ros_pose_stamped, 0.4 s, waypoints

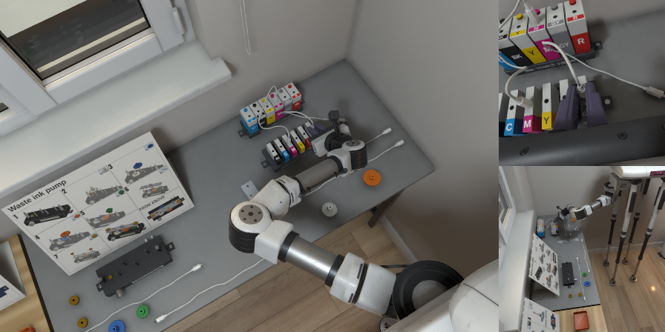R 775 -136 77, 78 0 -63, 1 -100 0, 12. Base. Camera 309 246 1245, 37 -12 -92, -49 -87 -8
pose: {position: {x: 0.7751, y: -0.1360, z: 0.0774}, orientation: {x: -0.902, y: -0.002, z: -0.433, w: 0.001}}
gripper: {position: 0.0116}
base: {forward: 0.0000, left: 0.0000, turn_left: 0.000}

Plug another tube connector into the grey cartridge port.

pose: {position: {x: 0.7753, y: -0.1360, z: 0.0775}, orientation: {x: -0.903, y: -0.002, z: -0.430, w: 0.002}}
gripper: {position: 0.0266}
base: {forward: -0.0001, left: 0.0001, turn_left: 0.000}
